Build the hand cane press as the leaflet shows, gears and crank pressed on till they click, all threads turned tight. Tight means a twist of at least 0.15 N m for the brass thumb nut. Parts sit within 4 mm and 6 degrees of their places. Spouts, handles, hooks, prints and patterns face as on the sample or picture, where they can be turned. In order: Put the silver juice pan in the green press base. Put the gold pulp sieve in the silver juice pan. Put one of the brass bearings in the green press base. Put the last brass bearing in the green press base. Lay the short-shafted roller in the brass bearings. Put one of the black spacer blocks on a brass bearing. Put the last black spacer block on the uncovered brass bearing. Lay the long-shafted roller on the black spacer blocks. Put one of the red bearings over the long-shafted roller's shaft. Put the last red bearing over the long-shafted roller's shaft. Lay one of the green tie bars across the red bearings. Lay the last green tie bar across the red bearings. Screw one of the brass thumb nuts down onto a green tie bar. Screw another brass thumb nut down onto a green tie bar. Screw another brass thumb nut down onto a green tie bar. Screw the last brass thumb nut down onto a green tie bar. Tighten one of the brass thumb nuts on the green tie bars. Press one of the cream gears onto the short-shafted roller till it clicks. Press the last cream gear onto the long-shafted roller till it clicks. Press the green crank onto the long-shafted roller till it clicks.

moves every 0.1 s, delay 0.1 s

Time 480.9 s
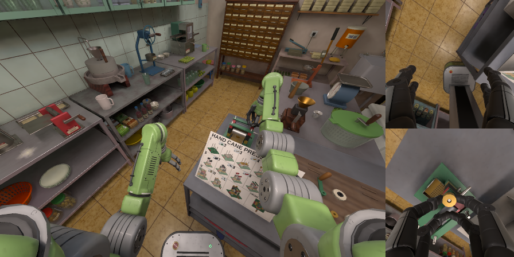C547 R588629390497600499519499402019t518482646i518517646m482504645r482494645e570588318 L463651332500600500600500499126t518574647i518426647m482426647r482574647e453611259

R500499505499545499500
R502499505499552499500m500461468
R503499505499556499500t500531482
R505499504499557499500
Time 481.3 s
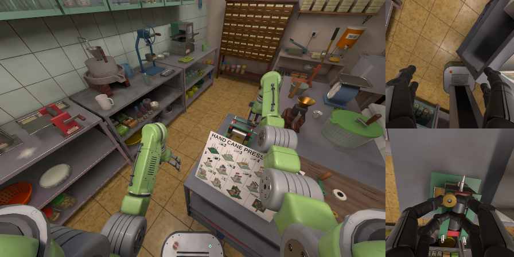C547 R588629392498600499453498412018t518483645i518517646m482504645r482495645e570583320 L463651332500600500600500499126t518574647i518426647m482426647r482574647e453611259

R506499503499557499500
R507499502499557500500
R507499501499557500500
R508499499499556499500
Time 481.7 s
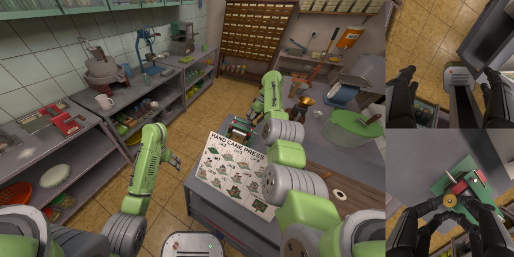C547 R591629394497600499403497478018t518483645i518517646m482504645r482495645e571576321 L463651332500600500600500499126t518574647i518426647m482426647r482574647e453611259

R508499497499556499500e504493499
R507499496499556499500e504500498
R507499495499556499500e503503499
R506499493499556499500e503505498
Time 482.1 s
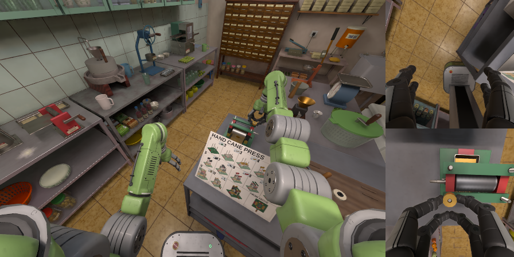C547 R594629394497600499413498549018t518483645i518517646m482504645r482495645e573572321 L463651332500600500600500499126t518574647i518426647m482426647r482574647e453611259

R505499492499557499500e502506497
R503499491499557500500e501507497
R502499491499556500500e501504496
R500499491498556499500e499505496
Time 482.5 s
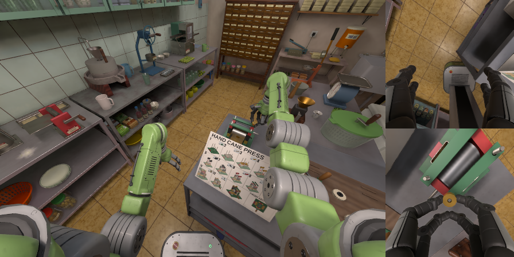C547 R596630391497600499489500599018t518483645i518517646m482504645r482495645e574575319 L463651332500600500600500499126t518574647i518426647m482426647r482574647e453611259

R499499491498557499500e498506495 Le500501501
R497499491499556500500
R496499492499556500500e498504496
R495499493498557500500e497506499
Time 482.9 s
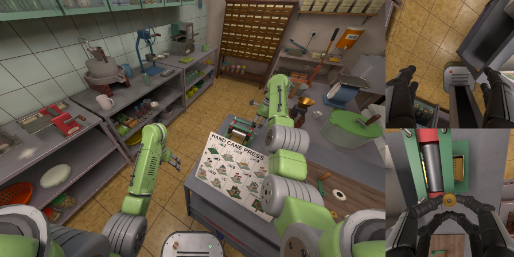C547 R595630388498600500558502581018t518483645i518517646m482504645r482495645e573578315 L463652332500600500600500499126t518574647i518426647m482426647r482574647e453611259

R494498494498557500500e496502499
R493499496498556499500e496500500
R493499497498556499500e496498500 Le500501501
R493499499499554500500e497499502
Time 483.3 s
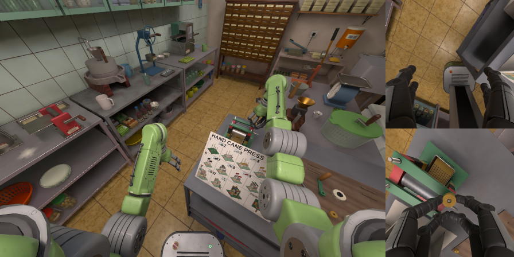C547 R592630386498600499600502501018t518483645i518516646m482504645r482495645e571580314 L463651332500600500600500499126t518574647i518426647m482426647r482574647e453611259

R494499500499550500500e497496502 Le500501502
R495499500499540500500e498495502 Le500502502
R497499500499528500500e499500504
R499499499500515500500
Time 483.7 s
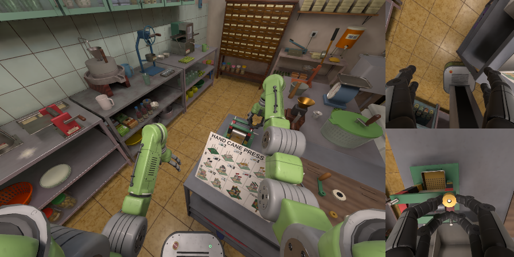C547 R589630387497600499579501439018t518483645i518517646m482504645r482495645e570578314 L463651332500600500600500499126t518574647i518426647m482426647r482574647e453612259

hold
hold
R500499498500500500500i499457471
Ri499457471
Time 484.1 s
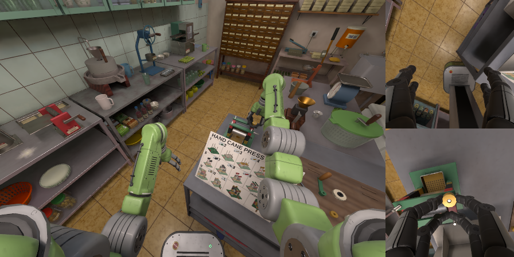C547 R589630387498600499573501432018t518483645i518517646m482504645r482495645e570579314 L463651332500600500600500499126t518574647i518426647m482426647r482574647e453612259

Ri499457471
Rt501525488i499465481m500468478r500533478
R501499498500499500500t500509497i500487495m500488494r500513494
R501499497500498500500t500499500i500500501m500501500r500499500
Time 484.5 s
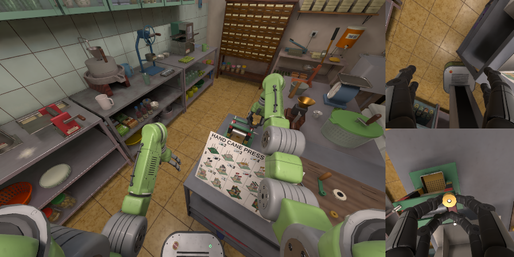C547 R589630387498600499573501432018t518482645i518517646m482504645r482494645e569578314 L463651332500600500600500499126t518574647i518426647m482426647r482574647e453612259

R500499497501497499500i500501500
R500500498502495498500t500500499i500502500m500501499r500499499
R501500498501487498500t500500499i500502499m500501499r500499499
R502499498500478499500t500495500i500506500m500507500r500494500
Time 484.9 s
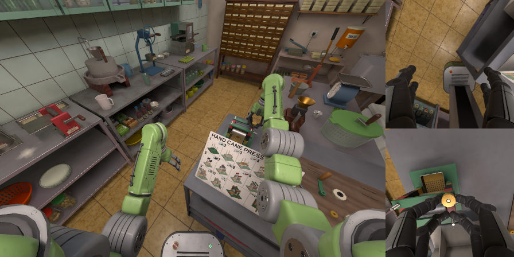C547 R589630387499600500577501436024t518479646i518519646m482506645r482492646e569580313 L463651332500600500600500499126t518574647i518426647m482426647r482574647e453612259

R504498500500466500500t500491500i500508500m500515501r500485501
R505498503500456500500t500492501i500506501m500516502r500485501
R504498506500449500500t500497501i500502501m500512501
R502498506500446500500t500502500r500495500
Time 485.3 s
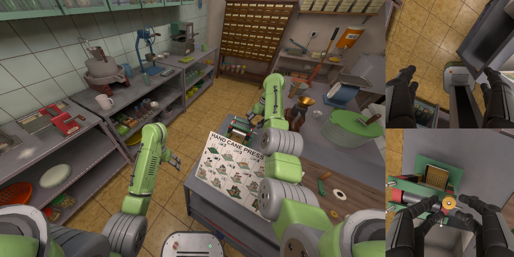C547 R591629388500600500599500486039t518471646i518526646m482521646r482478646e570581315 L463651332500600500600500499126t518574647i518426647m482426647r482574647e453612260

R500498504501445500500t500504500m500503500
R498498502501444500500
R498498500501444500500r500499500
R499498498500444500500
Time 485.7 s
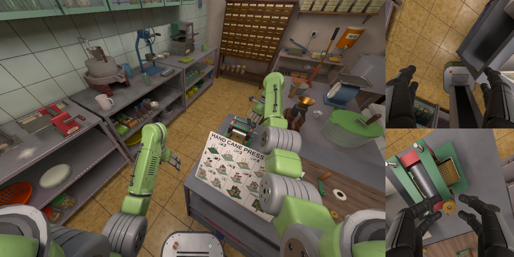C547 R592629390500600500583500555036t518474646i518525647m482525646r482475646e571582317 L463651332500600500600500499126t518574647i518426647m482426647r482574647e453612259

R500499498500444499500
R499499499500444500500
R498499499500444500500
R499499498500444500500
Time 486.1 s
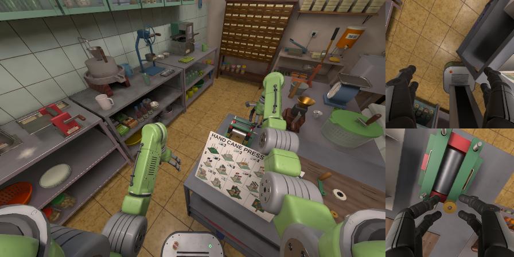C547 R591629390500600500504500600035t518474646i518525647m482525646r482475646e571584318 L463651332500600500600500499126t518574647i518426647m482426647r482574647e453612259

R499500498500444500500
R500499498500445500500
R499498498501445500500
R499498498501444500500
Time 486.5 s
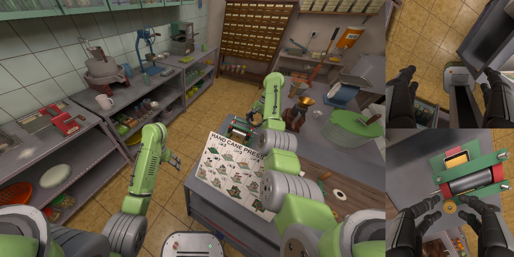C547 R592629390500600500429500571035t518474646i518525647m482525646r482475646e571586319 L463651332500600500600500499126t518574647i518426647m482426647r482574647e453612259

R499499498500444499500
R499499499500444499500
R499499499500444500500
R500499498500444500500
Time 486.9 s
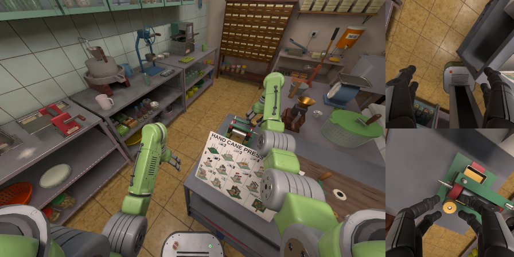C547 R591629391500600500400500495035t518474646i518525647m482525646r482475646e571588319 L463651332500600500600500499126t518574647i518426647m482426647r482574647e453612259

R499499498500444500500
R499498498500444500500
R498498498501444499500
R497499498501445499500
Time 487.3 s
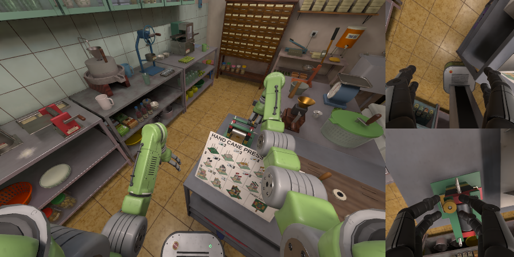C547 R592629390499600500437500422035t518474646i518525647m482525646r482475646e571589319 L463651332500600500600500499126t518574647i518426647m482426647r482574647e452612259

R493500498500445500500
R491499497500445500500
R491499494500447500500
R493498492500451500500
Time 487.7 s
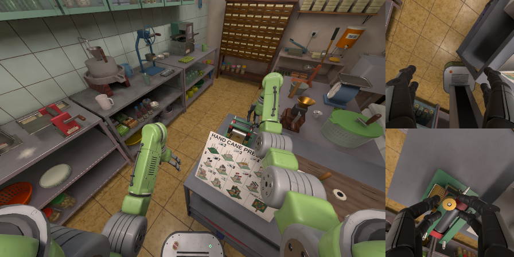C547 R589629390500600500514500401035t518474646i518525647m482525646r482475646e570591319 L463651332500600500600500499126t518574647i518426647m482426647r482574647e453612259

R496499492500461500500
R499499493500472500500
R500499495500485500500
hold
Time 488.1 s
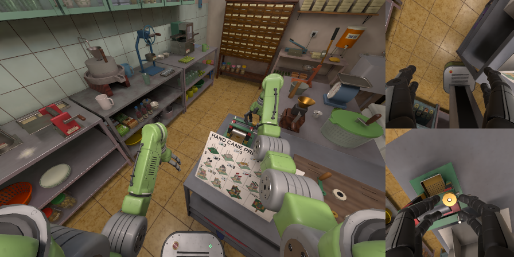C547 R588629388500600500562500421035t518474646i518525647m482525646r482475646e569594318 L463651332500600500600500499126t518574647i518426647m482426647r482574647e453612259

hold
Rt500502500i500496499m500497500r500502500
Rt500504500i500494499m500495500r500504500
Rt500504500r500504500
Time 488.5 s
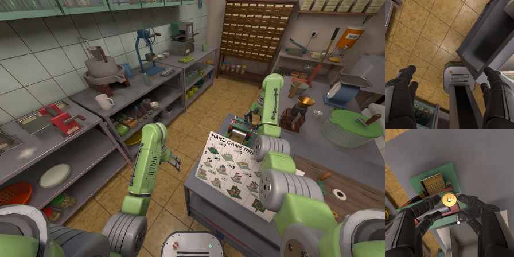C547 R588629388500600500563500422032t518476646i518523647m482524646r482476646e569594318 L463651332500600500600500499126t518574647i518426647m482426647r482574647e453612259

Rt500504500i500496500m500495500r500504500
Rt500504500i500496500m500495500r500504500
Rt500504500i500496500m500495500r500504500
Rt500499500i500501500m500495500r500504500
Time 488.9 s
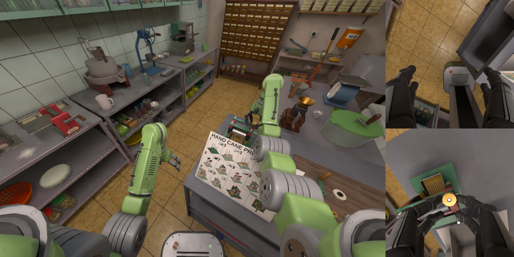C547 R588629388500600500563500422023t518480647i518519647m482518647r482481646e569594318 L463651332500600500600500499126t518574647i518426647m482426647r482574647e453612259

Ri500501500m500495500r500504500
Rm500495500r500504500
Rm500495500r500504500
Rm500495500r500504500
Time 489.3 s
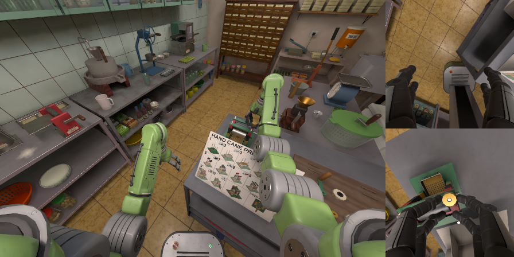C547 R588629388500600500563500422025t518479646i518520647m482512647r482485646e569594318 L463651332500600500600500499126t518574647i518426647m482426647r482574647e453612259

Rm500495500r500505500
Rm500495500r500505500
Rm500496500r500505500
Rr500505500
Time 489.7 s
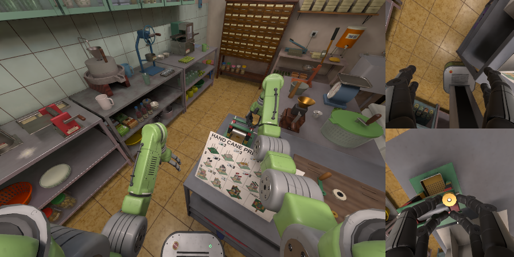C547 R588629388500600500563500422025t518479646i518520647m482506647r482491647e569594318 L463651332500600500600500499126t518574647i518426647m482426647r482574647e453612259

Ri500499500r500503500
Rt500513496i500481493m500481490r500518491
Rt500502500i500498500m500498499r500503499
Rt500504499i500493498m500492496r500508496
Rt500517493i500475489m500474485r500526485
Rt500529485i500459475m500460469r500540470
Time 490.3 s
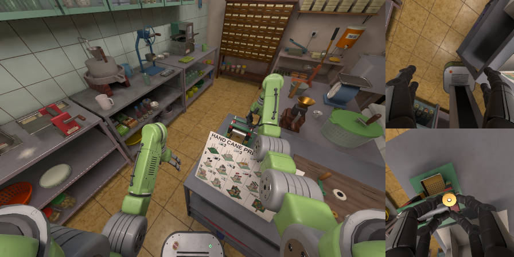C547 R588629388500600500563500422022t518481646i518518647m482505647r482493647e569594318 L463651332500600500600500499126t518574647i518426647m482426647r482574647e453612259

Rt500532482i500456470m500457464r500543465
R498498498500501500500i500456470m500457464r500543465
R498498499500510500500
R497498501501520500500
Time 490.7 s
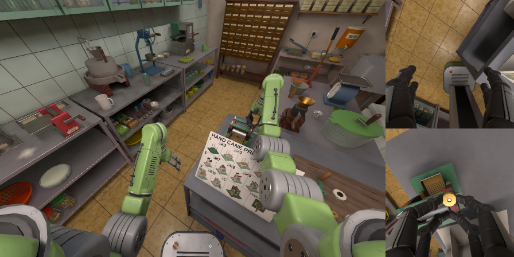C547 R588629388500600500562500422018t518483645i518517646m482504646r482495646e569594318 L463651332500600500600500499126t518574647i518426647m482426647r482574647e452612259

R496498503501533500500
R497498504500543500500
R498498506500550500500
R499498507500553500500
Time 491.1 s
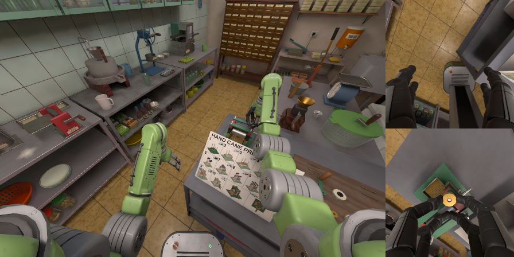C547 R587629389499600500521500402018t518483645i518517646m482504646r482495646e569592319 L463651332500600500600500499126t518574647i518426647m482426647r482574647e452612259

R501498506500554500500
R502498506500555500500
R504498505500555499500
R505498504500554499500
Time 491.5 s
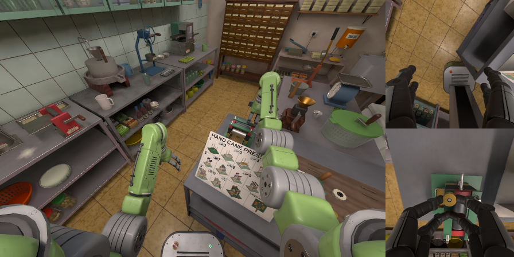C547 R588629392499600500453499412018t518483645i518517646m482504646r482495646e569586321 L463651332500600500600500499126t518574647i518426647m482426647r482574647e453612259

R506498503501554500500
R507497501501554500500
R508498499500555500500e504491500
R508498498500555500500e504494501
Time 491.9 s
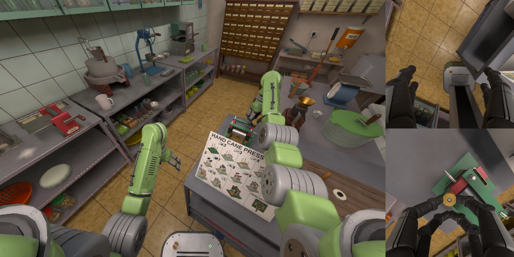C547 R591629395499600500401499484018t518483645i518517646m482504646r482495646e571581321 L463651332500600500600500499126t518574647i518426647m482426647r482574647e453612259

R507498496500554500500
R507498495500554500500
R506498493500555500500
R505498492500555500500
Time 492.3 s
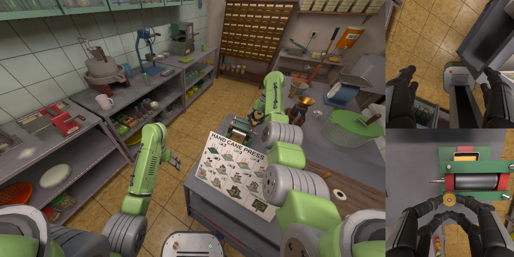C547 R594629394499600500421499561018t518483645i518517646m482504646r482495646e572579321 L463651332500600500600500499126t518574647i518426647m482426647r482574647e453612259

R503498491500554500500
R502498490500555500500e500500495
R500498490500555500500
R498498490500555500500
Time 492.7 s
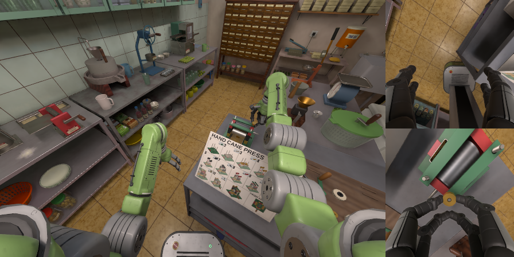C547 R596630391500600501491499600018t518483645i518517646m482504646r482495646e573579318 L463651332500600500600500499126t518574647i518426647m482426647r482574647e453612259

R497498490500555501500e498497495
R495498491500555501500e498501496
R494498492500555500500e497502496 Le500501501
R493498493500555500500e496501497 Le500502502
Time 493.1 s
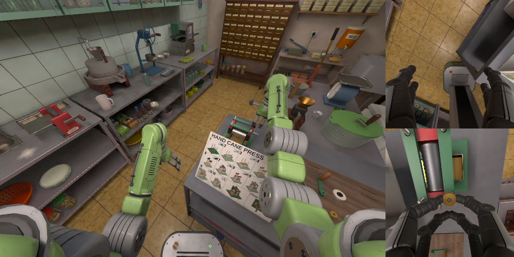C547 R595630387500600501566500575018t518483645i518517646m482504646r482495646e572580314 L463651332500600500600500499126t518574647i518426647m482426647r482574647e453612259

R492498495500554501500e496501498
R491498496500554501500
R491498498500552500500e496500501
R492498499500548500500e496499502
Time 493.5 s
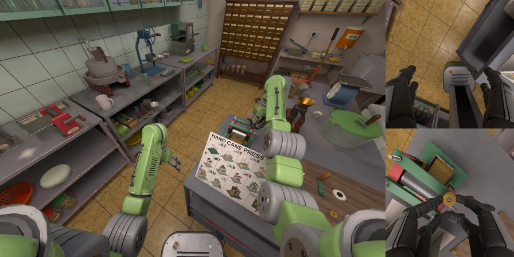C547 R592630386500600500599500514018t518483645i518517646m482504646r482495646e570580312 L463652332500600500600500499126t518574647i518426647m482426647r482574647e453613259

R493498500500539500500e498497502
R495498500500528500500e499499503
R497498499500515500500e500502503
hold
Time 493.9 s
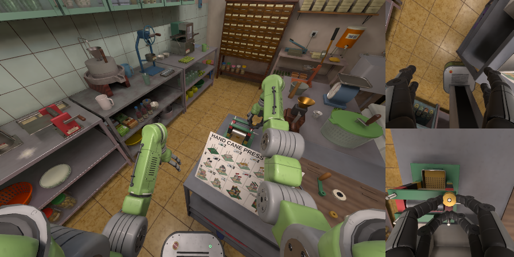C547 R589630386500600500585500448018t518483645i518517646m482504646r482495646e568579313 L463651332500600500600500499126t518574647i518426647m482426647r482574647e452612259

hold
hold
Rt500516493i500475488m500475485r500525486
R499498498501499500500t500501500i500499500m500499500r500501500
R499498498501498500500t500499500i500501500m500501500r500499500
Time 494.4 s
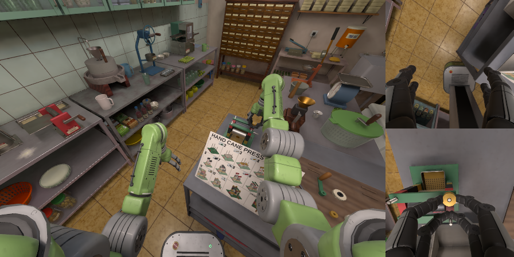C547 R589630387500600500583500444018t518482645i518517646m482504646r482494646e568579313 L463651332500600500600500499126t518574647i518426647m482426647r482574647e452612259

R500498498500495500500t500499500i500501500m500501500
R501499498500487500500t500499499i500501499m500501499r500499499
R502499498500478500500t500498499i500502499m500501499r500498499e501503501 Le500495500
R504499501500466500500t500491500i500508500m500512500r500488500
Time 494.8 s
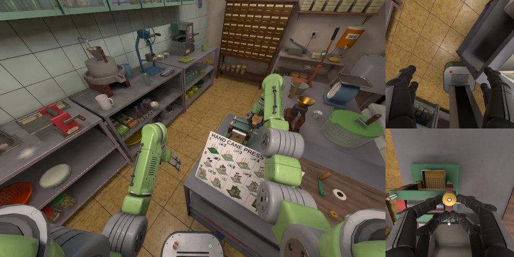C547 R589629387500600500586500450024t518480646i518519647m482506647r482492647e569580313 L463651332500600500600500499126t518574647i518426647m482426647r482574647e453612260

R506499504500456500500i500510500m500518500r500484500
R504499506500449500500t500495501i500507500e504505509
R501499507501446500500t500500501i500501500r500492500
R499499505500444500500t500503500i500497500m500504500
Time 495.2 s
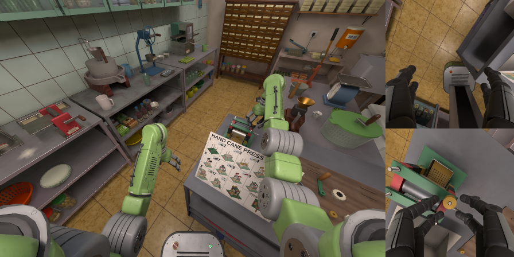C547 R592629389499600500599501512041t518472646i518528646m482521646r482478646e570581316 L463651332500600500600500499126t518574647i518426647m482426647r482574647e452611259

R499497503500444499500t500503500
R499499500501444499500
R499499498501444500500
R499499498500444500500
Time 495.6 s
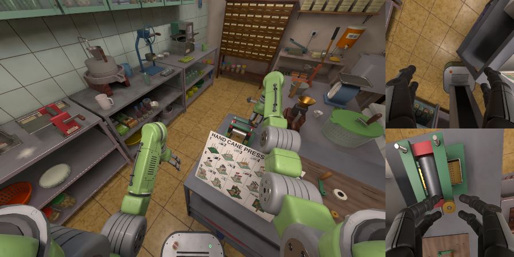C547 R592629391500600500557500582035t518475646i518526646m482525647r482475646e571583318 L463650332500600500600500499126t518574647i518426647m482426647r482574647e453611259

R499499499500444500500
R499499498500444500500
R499499498500444500500
R500499498500444499500
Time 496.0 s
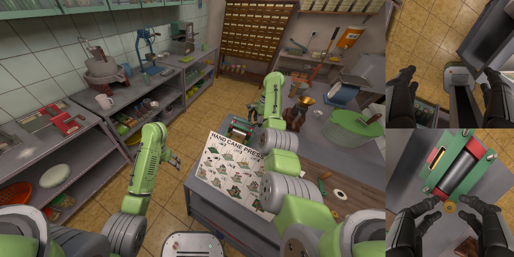C547 R591629391500600500488500599035t518475646i518526646m482525647r482475646e571585318 L463650332500600500600500499126t518574647i518426647m482426647r482574647e452611259

R499499498500444500500
R499499498500444500500
R499499499500444500500
R499499499500444500500
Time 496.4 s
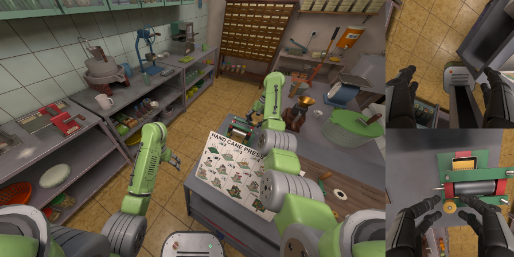C547 R592629390500600500413499549035t518475646i518526646m482525647r482475646e571587319 L463650332500600500600500499126t518574647i518426647m482426647r482574647e453611259

R499498498500445500500
R499499498501445499500
R499499498501444499500
R499499498500444500500
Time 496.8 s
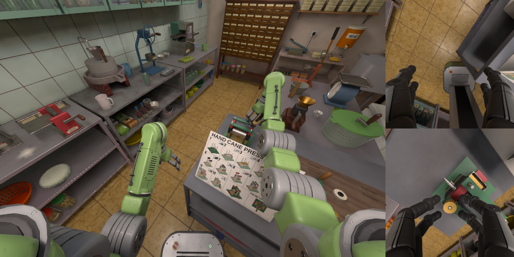C547 R592629390500600500405500468035t518475646i518526646m482525647r482475646e571588319 L463650332500600500600500499126t518574647i518426647m482426647r482574647e452611259

R499498498500444500500
R499498498500444500500
R497499498500444499500
R493499497501444500500
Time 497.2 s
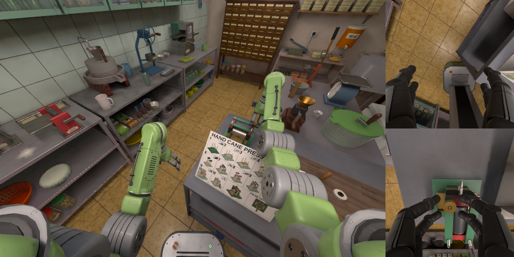C547 R591629390499600500460500408035t518475646i518526646m482525647r482475646e571589320 L463650332500600500600500499126t518574647i518426647m482426647r482574647e452611259

R491499495500445500500
R493498494500452500500
R495499492500460500500
R496499492500466500500
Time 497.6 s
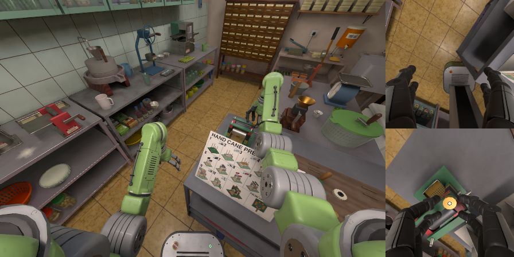C547 R589628389500600500537500407035t518475646i518526646m482525647r482475646e570592319 L463650332500600500600500499126t518574647i518426647m482426647r482574647e453611259

R498499493500471500500
R500499495500477500500
R500499496500488500500
hold
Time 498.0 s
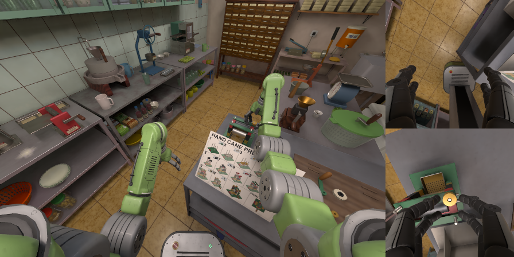C547 R588629387500600500574500432035t518475646i518526646m482525647r482475646e570594318 L463650332500600500600500499126t518574647i518426647m482426647r482574647e453611259

hold
R499499498500500500500
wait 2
Rt500503500i500497500m500496500r500503500
Rt500504500i500496500m500495500r500504500
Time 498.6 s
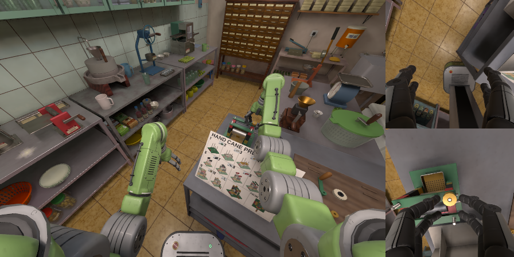C547 R589629387500600500576500435035t518475646i518525646m482525647r482475646e570594318 L463650332500600500600500499126t518574647i518426647m482426647r482574647e453611259

Rt500504500m500495500r500504500
Rt500504500i500496500m500495500r500504500
Rt500504500m500495500r500504500
Rt500504500i500496500m500495500r500504500
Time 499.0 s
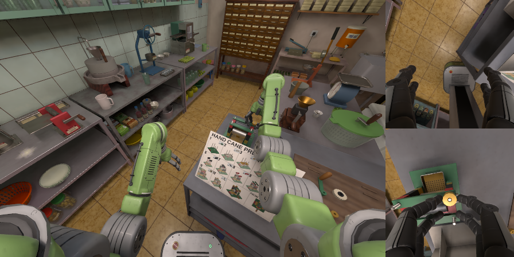C547 R589629387500600500576500435026t518480646i518521646m482520647r482479646e570594318 L463650332500600500600500499126t518574647i518426647m482426647r482574647e453611259

Rt500499500m500495500r500504500
Ri500501500m500495500r500504500
Rm500495500r500504500
Rm500495500r500504500
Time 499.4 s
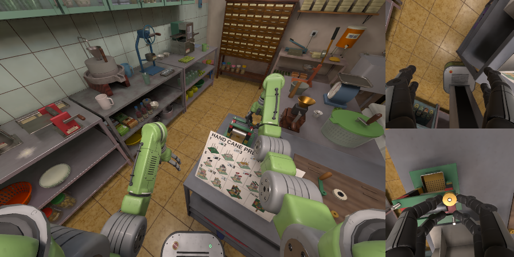C547 R589629387500600500576500435025t518480646i518520646m482513647r482485646e570594318 L463650332500600500600500499126t518574647i518426647m482426647r482574647e453611259

Rm500495500r500504500
Rm500495500r500504500
Rm500495500r500504500
Rr500504500
